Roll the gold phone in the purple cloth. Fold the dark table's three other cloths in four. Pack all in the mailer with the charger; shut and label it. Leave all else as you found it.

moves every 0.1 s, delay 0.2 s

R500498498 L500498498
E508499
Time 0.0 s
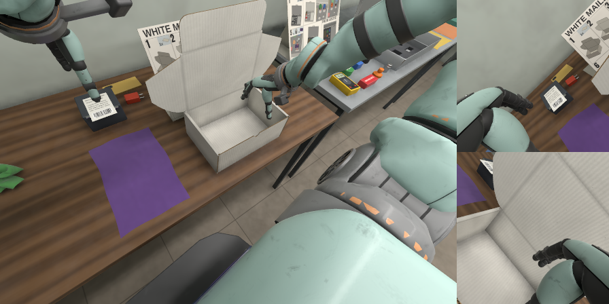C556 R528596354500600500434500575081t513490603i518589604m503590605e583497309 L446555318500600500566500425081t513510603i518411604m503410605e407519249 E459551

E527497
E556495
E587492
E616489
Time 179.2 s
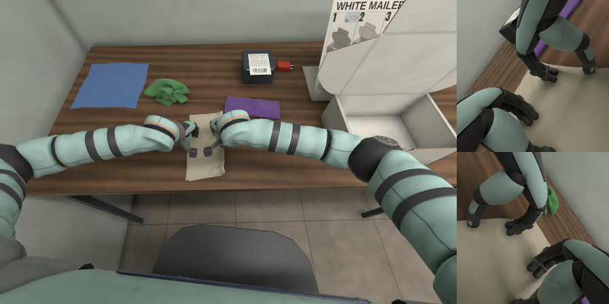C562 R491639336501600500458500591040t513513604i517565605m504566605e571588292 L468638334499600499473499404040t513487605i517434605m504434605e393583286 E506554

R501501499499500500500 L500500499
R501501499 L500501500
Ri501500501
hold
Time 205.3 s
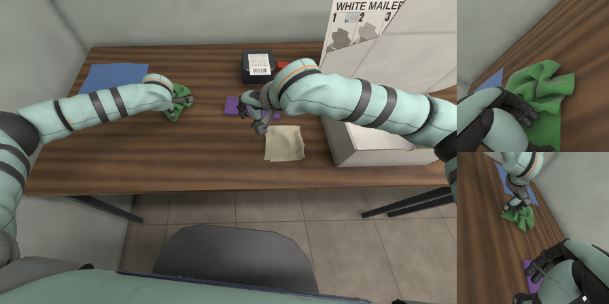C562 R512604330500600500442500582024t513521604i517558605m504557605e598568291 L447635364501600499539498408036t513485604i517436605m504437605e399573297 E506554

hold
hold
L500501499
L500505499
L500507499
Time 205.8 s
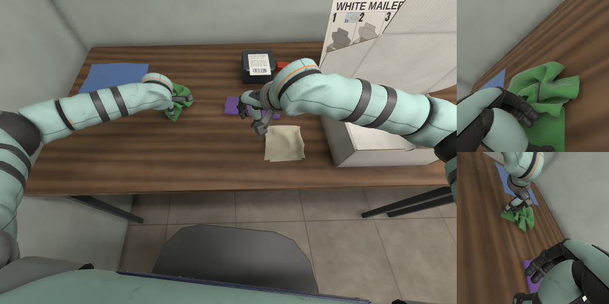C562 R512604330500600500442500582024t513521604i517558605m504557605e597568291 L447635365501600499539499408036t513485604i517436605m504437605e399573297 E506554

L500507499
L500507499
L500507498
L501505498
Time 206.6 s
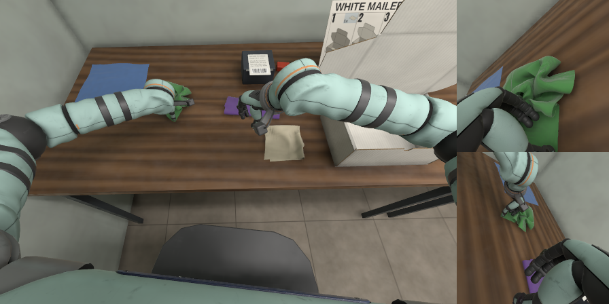C561 R512604330500600500442500582024t513521604i517558605m504557605e597568292 L447639365500600500539500408036t513485604i517436605m504437605e400576297 E506554

hold
Lm500498501
L501501499
L501502499
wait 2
Li500499500
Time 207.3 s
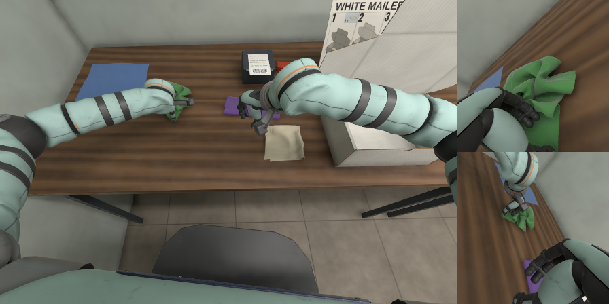C561 R512604330500600500442500582024t513521604i517558605m504557605e597568292 L447639365500600500539500408036t513485604i518437605m503437605e400576297 E506554

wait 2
Lt500495500i500505500m500505500
hold
Li500505500
Lt500496500i500506500m500505500
Li500506500m500505500
Lt500497500i500506500m500505500
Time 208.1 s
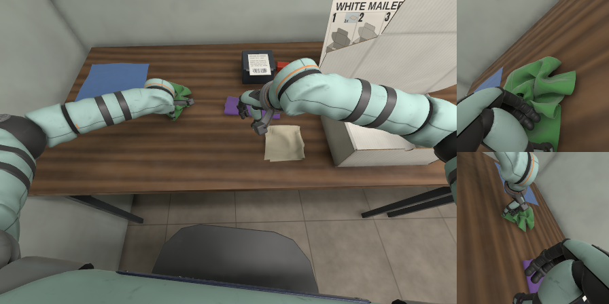C561 R512604330500600500442500582024t513521604i517558605m504557605e597568291 L447639365500600500539500408027t513481604i518440606m504442605e400576297 E506554

Lt500496500i500506500m500505500
Li500506500m500505500
Lt500496500i500506500m500505500
Lt500496500i500506500m500505500
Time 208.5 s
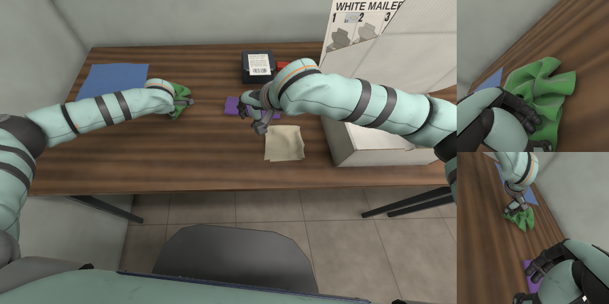C561 R512604330500600500442500582024t513521604i517558605m504557605e597568292 L447639365500600500539500408017t513477604i518446606m504448605e400575297 E506554

Lt500496500i500506500m500505500
Lt500496500i500507500m500505500
Lt500496500i500507500m500506500
Lt500496500i500507499m500506500
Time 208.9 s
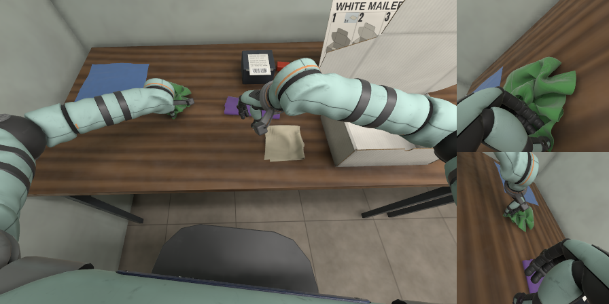C561 R512604330500600500442500582024t513521604i517558605m504557605e597568292 L447639365500600500539500408007t513473604i518452606m504453606e400575297 E506554

Lt499496500i500507498m500506500
L501501498t499495500i500506498m500505500
L500501498t499495500
L500502498t500493498m500502499
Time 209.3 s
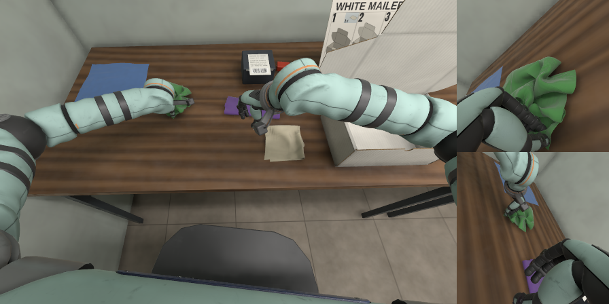C561 R512604330500600500442500582024t513521604i517558605m504557605e597568292 L447639365500600499539499408000t513470605i518458605m504460606e400575297 E506554

Lt502479491i498514494m501507496
Lt504467483i497522488m501512493
Lt505464479i496525485m501513492
hold
hold
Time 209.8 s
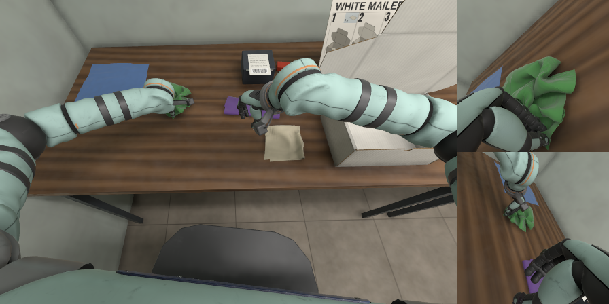C561 R512604330500600500442500582024t513521604i517558605m504557605e597568292 L447639365501600499539499408000t513469605i518459605m505461605e400575297 E506554

L500502499i496524486
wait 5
L500503499
L500502499
hold
hold
hold
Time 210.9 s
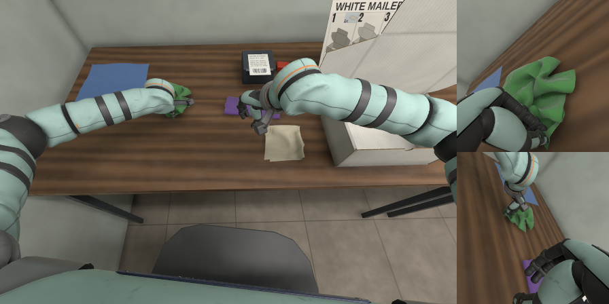C561 R512604330500600500442500582024t513521604i517558605m504557605e597568292 L447639365501600499539499408000t513468605i518459605m503463605e400576297 E506554

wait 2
L500497500
L500491501
R499499499 L500480503
L499470504
R499498498 L499465503
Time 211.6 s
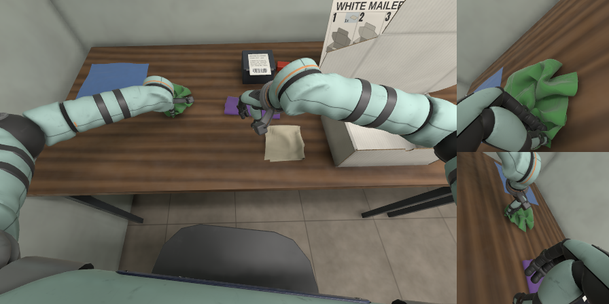C562 R512604330500600500442500582024t513521604i517558605m504557605e597568291 L447635365501600499539499408000t513468605i518459605m503463605e400574297 E506554

R498499499 L500464503
R498499499 L500465502
R498499499 L501464501
R498499500500497500500 L501464499500502501500
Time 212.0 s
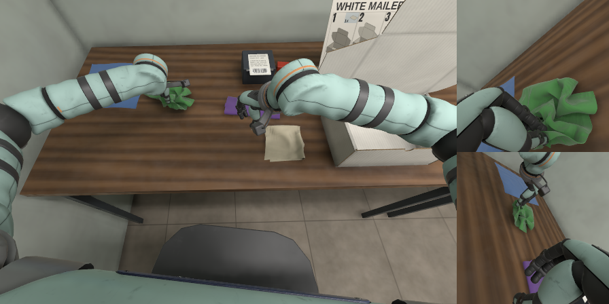C562 R511604330500600500442500582024t513521604i517558605m504557605e597568292 L447620367501600499539499408000t513468605i518459605m503463605e398567298 E506554

R498498500500494500500 L501465498500503501500
R497498499501492500500 L502464496500504500500e496480502
R497498500501491500500 L503463494500505500500
R496498500500490500500 L503464492500505500500
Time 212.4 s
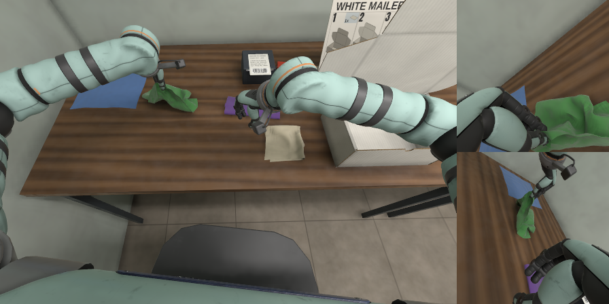C562 R510604330500600500436500577024t513521604i517558605m504557605e596568292 L447605367500600499535499406000t513468605i518459605m503463605e396559299 E506554

R496497500500489500500 L504464491500504500500
R496497501500490500500 L505464489500504500500
R495497501500490500500 L505465488500505500500
R495497501500490500500 L505466487500505500500
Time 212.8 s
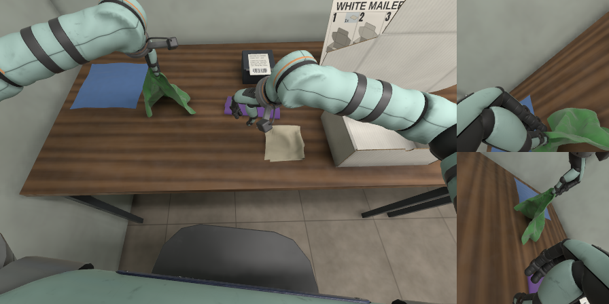C562 R508603331500600500425500566024t513521604i517558605m504557605e596568292 L449589363500600500529500404000t513468605i518459605m503463605e393550298 E506554

R495497501500490500500 L505467487500505500500
R494497501500489500500 L506468486500505501500
R493497501500488500500 L506470485500505500500
R492497502500487500500 L506471484500504500500
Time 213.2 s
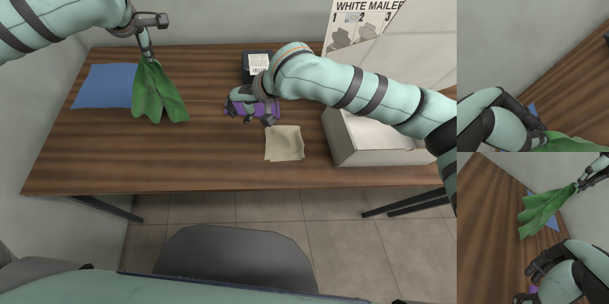C562 R505603332500600500415500553024t513521604i517558605m504557605e594567294 L451575358499600501521501402000t513468605i518459605m503463605e392542297 E506554

R491497502500487501500 L506472481500504500500
R491496501500487501500 L506474480499504500500
R491496501501488500500 L506477480499504500500
R493497501501491500500 L506483484500503500500
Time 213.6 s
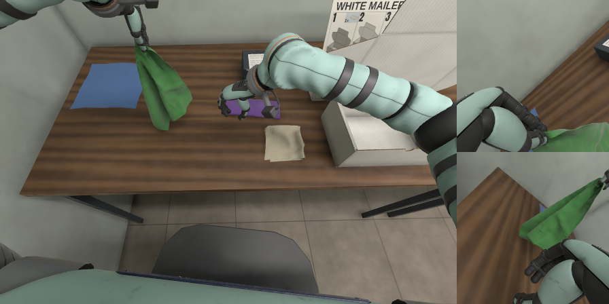C562 R501602333500600500406500534024t513521604i517558605m504557605e590567296 L453563350500600500515501401000t513468604i518459605m503463605e391535295 E506554

R496498500500495500500 L504489490500502500500
R498499500500498500500 L502494495
hold
hold
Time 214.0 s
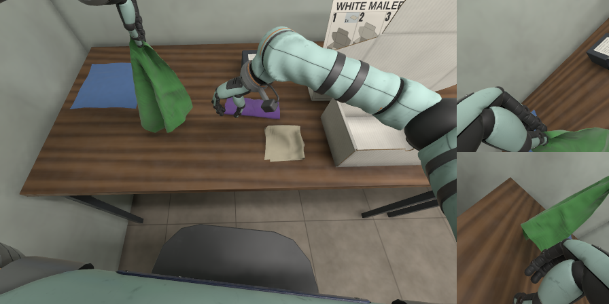C562 R499601334500600500403500526024t513521604i517558605m504557605e587567297 L455559346500600501511501401000t513468604i518459605m503463605e390532294 E506554

R501498498500500500500
hold
hold
hold
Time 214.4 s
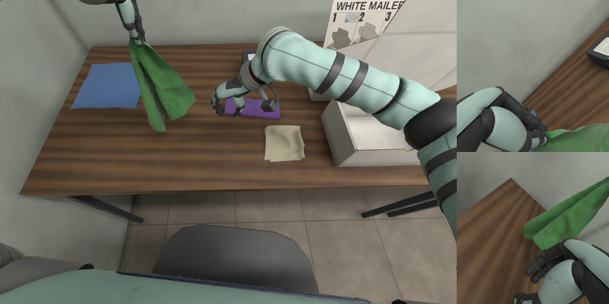C562 R499601333500600500403500525024t513521604i517558605m504557605e587567297 L455559346500600500511500401000t513468604i518459605m503463605e390532294 E506554

hold
hold
hold
hold
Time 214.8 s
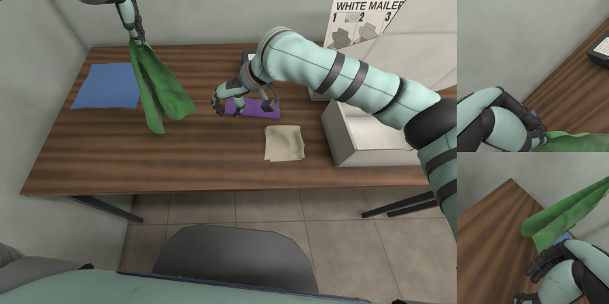C562 R499601333500600500403500526024t513521604i517558605m504557605e587567297 L455559346500600500511500401000t513468604i518459605m503463605e390532294 E506554

hold
hold
hold
hold
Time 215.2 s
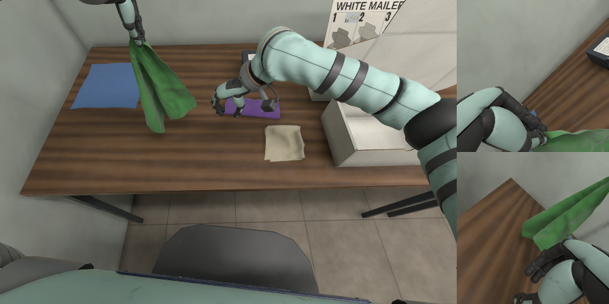C562 R499601333500600500403500526024t513521604i517558605m504557605e587567297 L455559346500600500511500401000t513468604i518459605m503463605e390532294 E506554

hold
hold
hold
hold
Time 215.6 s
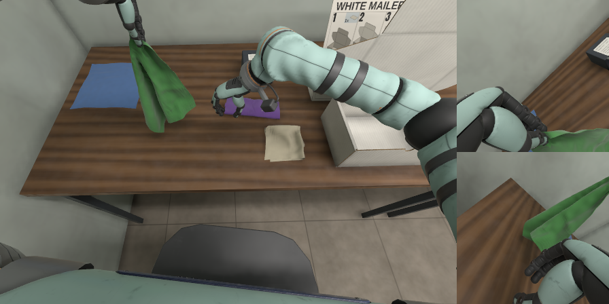C562 R499601333500600500403500526024t513521604i517558605m504557605e587567297 L455559346500600500511500401000t513468604i518459605m503463605e390532294 E506554

hold
hold
hold
hold
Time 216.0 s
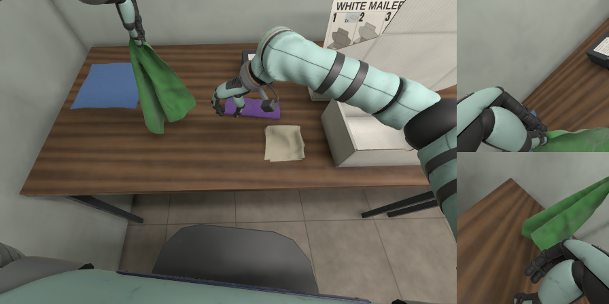C562 R499601333500600500403500526024t513521604i517558605m504557605e587567297 L455559346500600500511500401000t513468604i518459605m503463605e390532294 E506554

hold
hold
hold
hold
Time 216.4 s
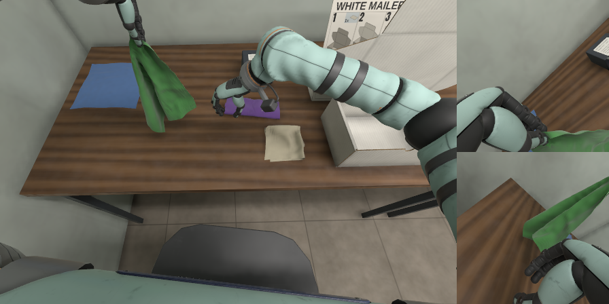C562 R499601333500600500403500526024t513521604i517558605m504557605e587567297 L455559346500600500511500401000t513468604i518459605m503463605e390532294 E506554

hold
hold
hold
hold
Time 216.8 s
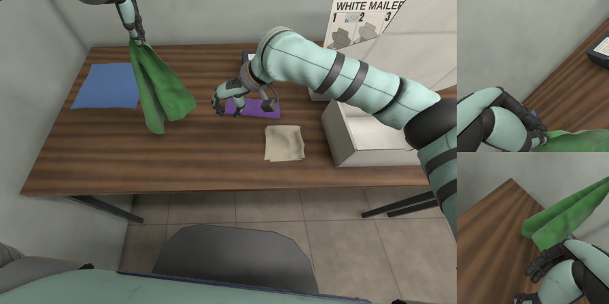C562 R499601333500600500403500526024t513521604i517558605m504557605e587567297 L455559346500600500511500401000t513468604i518459605m503463605e390532294 E506554

hold
hold
hold
hold
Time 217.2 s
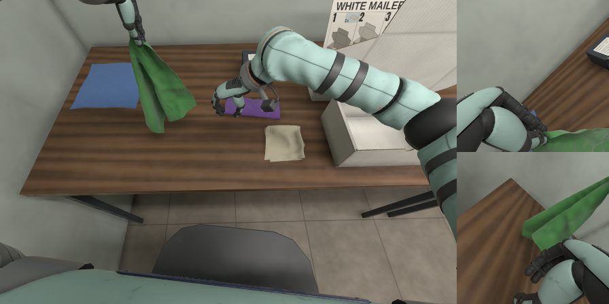C562 R499601333500600500403500526024t513521604i517558605m504557605e587567297 L455559346500600500511500401000t513468604i518459605m503463605e390532294 E506554

hold
R500498502499501501500t500498500i500502500m500503500
R500497506497502502500t500492500i500508500m500508500
R500496511495503503500t500487500i500513500m500513500
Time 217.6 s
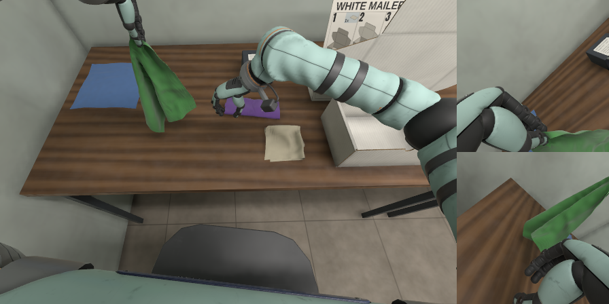C562 R499601334499600499403500526025t513521604i517558605m504558605e586567297 L455559346500600500511500401000t513468604i518459605m503463605e390532294 E506554

R499495515493504504500t500488500m500512500
R498494517492506506500
R497494518491507506500m500503500
R497494517490507506500
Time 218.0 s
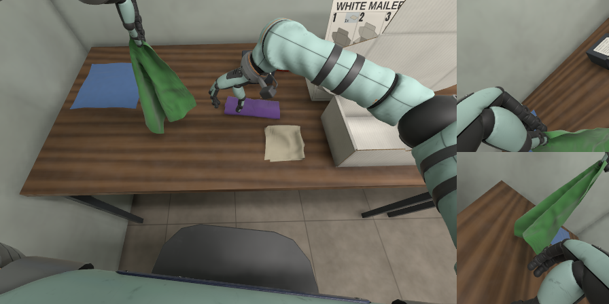C562 R498600340493599489405497532049t512508604i517570605m504571605e583567298 L455559346500600500511500401000t513468604i518459605m503463605e390532294 E506554

R497495515490507507500
R497496514490507507500
R496496512490507506500
R495496511491507506500
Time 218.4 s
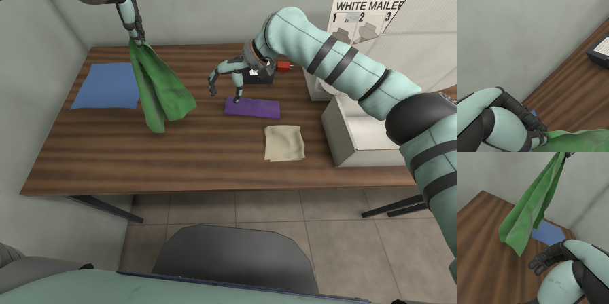C562 R495598348480594473411494544052t512507604i517571605m504572605e578567300 L455559346500600500511500401000t513468604i518459605m503463605e390532294 E506554

R495497509491507507500
R495498507490507507500
R495498507490507506500
R495498506490507506500
